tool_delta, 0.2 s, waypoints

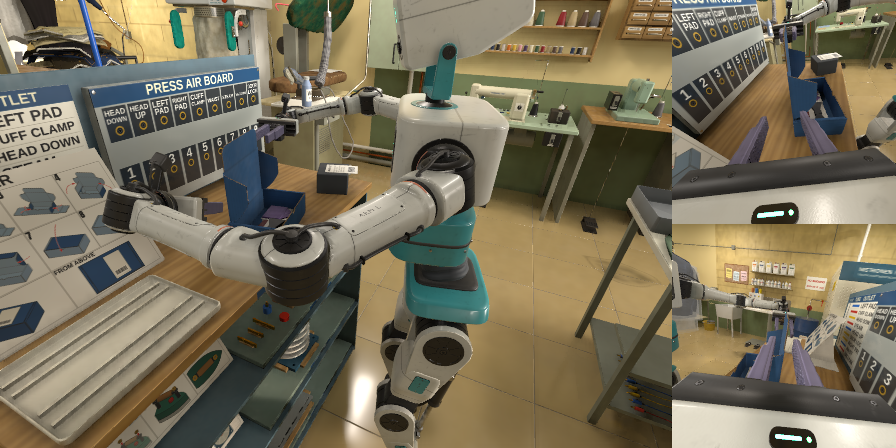R -214 298 1044, -21 0 -98, -98 0 21, 31. L -294 371 728, 10 42 90, 99 0 -11, 60. Base. Camera 525, 1 49 87, 100 -3 0

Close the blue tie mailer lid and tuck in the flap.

R500500505500502500500 L500500500 B500500500
